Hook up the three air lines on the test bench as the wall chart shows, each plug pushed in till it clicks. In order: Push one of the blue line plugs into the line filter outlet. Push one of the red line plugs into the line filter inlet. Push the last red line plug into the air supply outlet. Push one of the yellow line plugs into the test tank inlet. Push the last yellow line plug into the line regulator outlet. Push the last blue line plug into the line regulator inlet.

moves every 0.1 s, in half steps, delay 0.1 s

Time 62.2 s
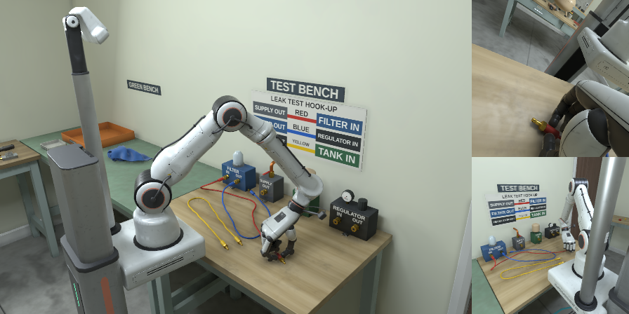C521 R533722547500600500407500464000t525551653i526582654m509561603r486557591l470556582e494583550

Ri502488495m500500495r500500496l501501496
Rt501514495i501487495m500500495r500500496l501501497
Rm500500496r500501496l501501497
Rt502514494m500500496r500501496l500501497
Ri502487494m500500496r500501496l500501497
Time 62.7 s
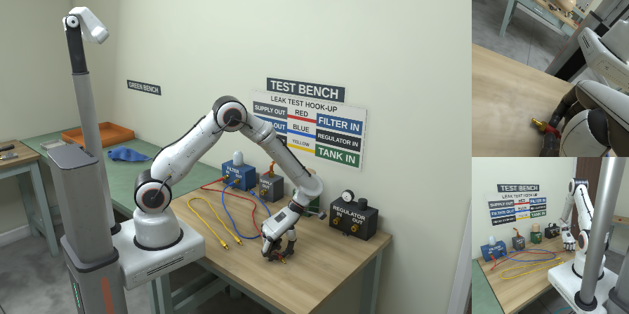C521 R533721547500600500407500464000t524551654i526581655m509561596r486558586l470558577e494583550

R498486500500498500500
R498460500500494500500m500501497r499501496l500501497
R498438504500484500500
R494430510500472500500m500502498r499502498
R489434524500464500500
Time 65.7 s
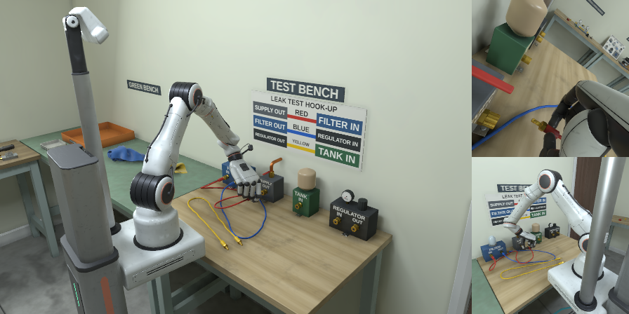C521 R511708638498600497560499420000t524551654i526581655m509564589r486561580l469559572e455578592

R521516535502480500500
R521514523502490500500
R516508512
hold
hold
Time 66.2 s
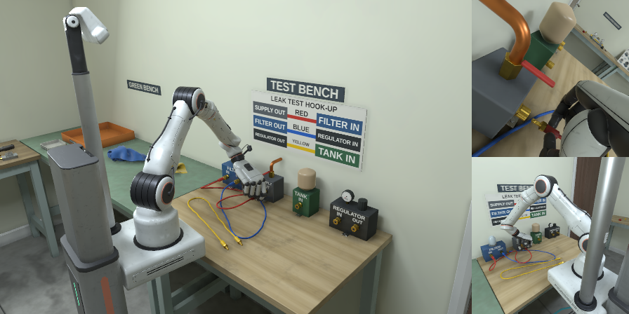C521 R515712645498600497568500426000t524551654i526581655m509564589r486561580l469559572e456582596

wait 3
R500498496
hold
R500498496
hold
hold
R502496502504500498500
R504496504506500496500
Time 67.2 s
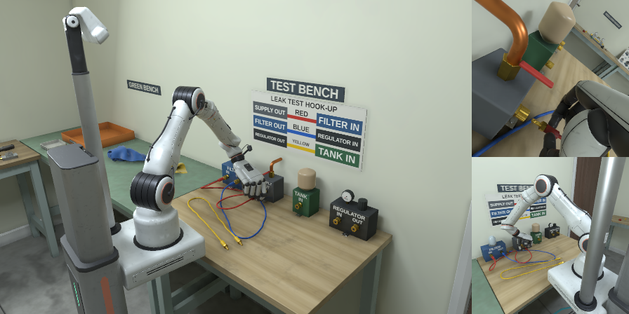C521 R516711644498600498567500426000t524551654i526581655m509564589r486561580l469559572e456581595

R506496504504500496500
R506498506
R508498506
R508498504
R506496502
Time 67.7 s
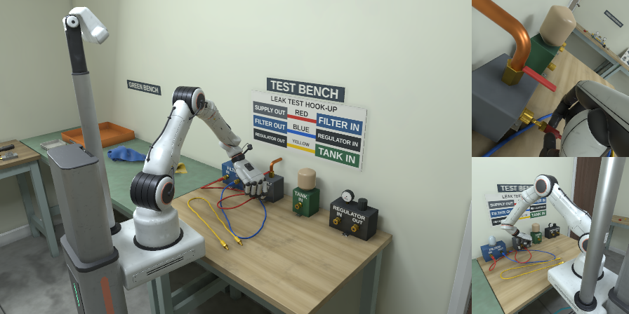C521 R517711646500600500567500426000t524551654i526581655m509564589r486561580l469559572e457582596

R504496502
R502498502t503513495i503487493
hold
R500498498
hold
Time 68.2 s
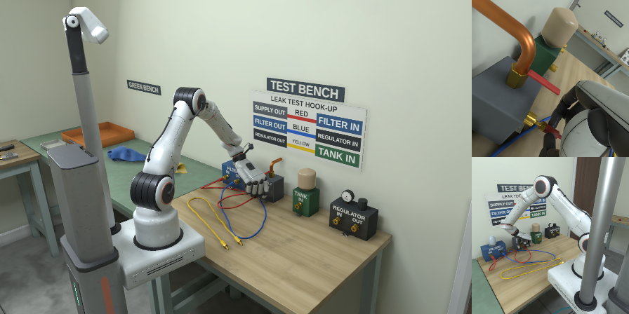C521 R518711647500600500567500426000t525551654i527581655m509564589r486561580l469559572e457583596

hold
R504498502
R510498506
R512496510
R512496510
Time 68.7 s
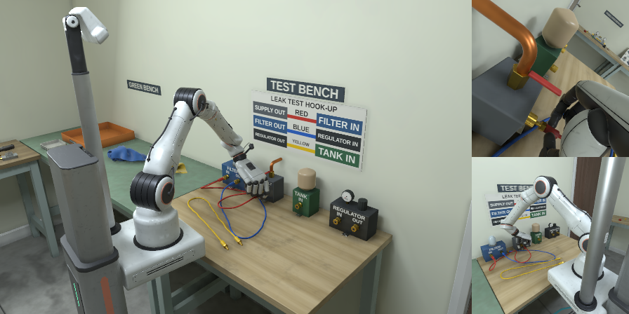C521 R519711648500600500567500426000t524551654i527581655m509564589r486561580l469559572e458584597

R510494508
R510492508
R512496506
R512498506
R510498510
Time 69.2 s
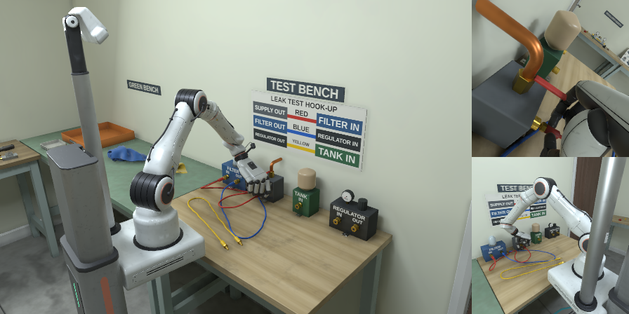C521 R521711649500600500567500426000t523551654i527581655m509564589r486561580l469559572e458585597

R508498512t506513494i502486492
R510494512
R512492508
R510496504
R510498504
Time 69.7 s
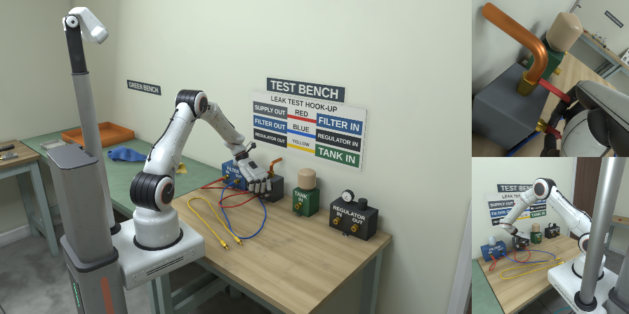C521 R522711650500600500567500426000t523551654i527581655m509564589r486561580l469559572e459585598

R510498506
R506498508
R504498506
R502496500
R500496496
